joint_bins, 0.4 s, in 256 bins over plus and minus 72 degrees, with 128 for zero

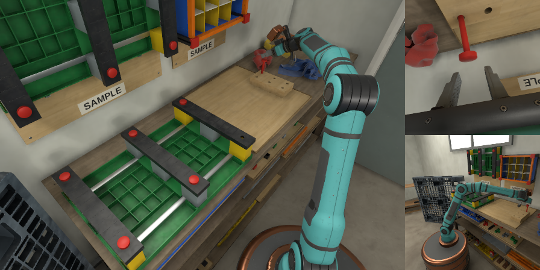R joints 48 22 79 54 54 -78, 791 -585 167, 80 9 -59, -12 99 0, 42. Camera 88 510 788, 53 -48 -70, -67 -74 1

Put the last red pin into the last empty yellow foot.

128 128 129 128 128 127 98
